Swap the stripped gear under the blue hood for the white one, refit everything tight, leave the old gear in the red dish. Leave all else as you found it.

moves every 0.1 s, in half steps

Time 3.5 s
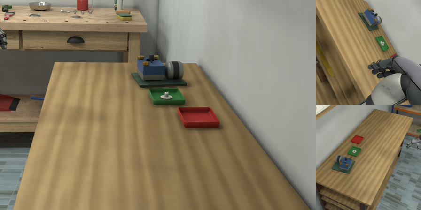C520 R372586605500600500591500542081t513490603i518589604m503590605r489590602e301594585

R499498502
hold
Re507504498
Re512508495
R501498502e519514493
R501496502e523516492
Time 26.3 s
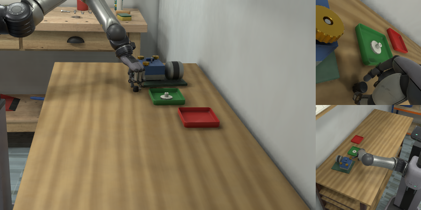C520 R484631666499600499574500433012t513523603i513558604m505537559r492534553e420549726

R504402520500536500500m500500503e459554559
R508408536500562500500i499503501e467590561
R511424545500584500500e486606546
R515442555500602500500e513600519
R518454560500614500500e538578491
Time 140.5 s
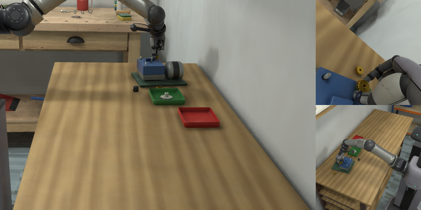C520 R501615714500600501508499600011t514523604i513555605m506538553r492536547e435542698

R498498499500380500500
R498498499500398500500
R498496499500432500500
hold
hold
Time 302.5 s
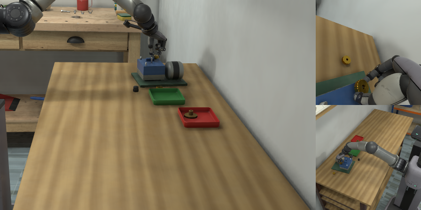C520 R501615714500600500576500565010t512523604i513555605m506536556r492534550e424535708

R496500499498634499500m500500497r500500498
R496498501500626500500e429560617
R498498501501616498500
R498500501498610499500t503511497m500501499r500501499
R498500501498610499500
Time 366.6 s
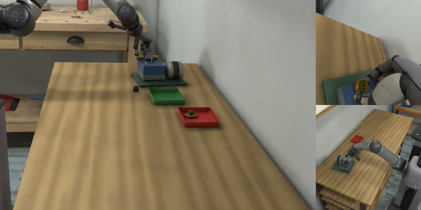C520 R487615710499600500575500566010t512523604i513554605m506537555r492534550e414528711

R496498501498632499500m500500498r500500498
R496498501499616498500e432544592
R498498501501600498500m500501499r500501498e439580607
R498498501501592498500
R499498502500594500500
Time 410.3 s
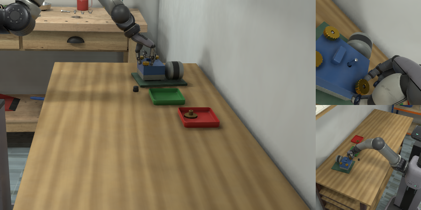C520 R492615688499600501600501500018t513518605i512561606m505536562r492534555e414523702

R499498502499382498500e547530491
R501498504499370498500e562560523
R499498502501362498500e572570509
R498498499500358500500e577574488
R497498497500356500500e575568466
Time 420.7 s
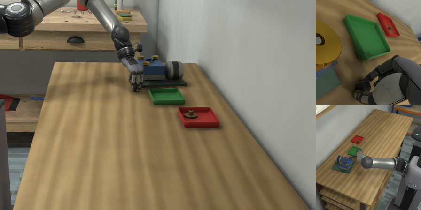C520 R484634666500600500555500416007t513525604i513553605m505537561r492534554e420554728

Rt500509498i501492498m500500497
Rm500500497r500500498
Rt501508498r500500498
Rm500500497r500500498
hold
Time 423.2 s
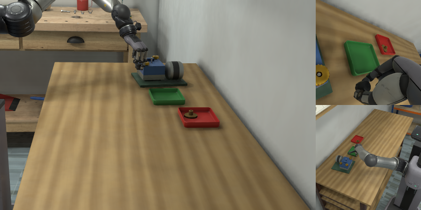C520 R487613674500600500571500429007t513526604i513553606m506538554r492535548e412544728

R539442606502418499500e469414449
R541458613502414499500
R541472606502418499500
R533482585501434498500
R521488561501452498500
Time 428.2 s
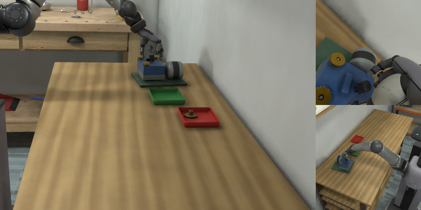C520 R497613699500600501599500488037t513506604i513574605m506536561r492534555e413527710

R498498499r500500501
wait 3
R498492499m500500501
R498482499
R498462499
R496436501
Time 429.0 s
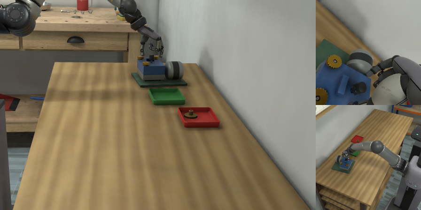C520 R497609699500600501599500488037t513506604i513573605m506537563r492534555e412526710

R490410499
R482392497e447488524
R478396496e450488520
R480414496e461492513
R486444498e477494508
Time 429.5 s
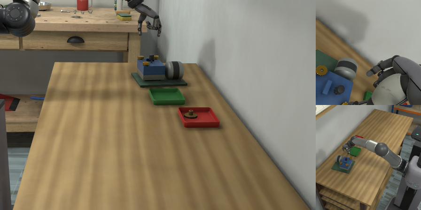C520 R494588698500600501599500488037t513506604i513573605m506537563r492534555e402524715

R492472498
hold
hold
hold
hold
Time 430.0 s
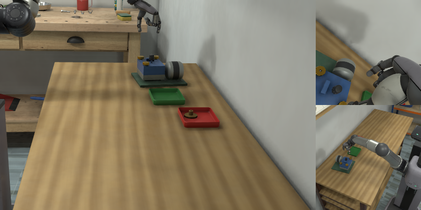C520 R494586698500600501599500488037t513506604i513573605m506537563r492534555e400523715

hold
hold
hold
hold
hold
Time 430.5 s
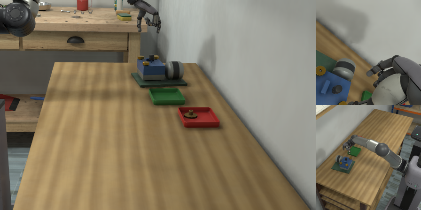C520 R494586698500600501599500488037t513506604i513573605m506537563r492534555e400523715

done
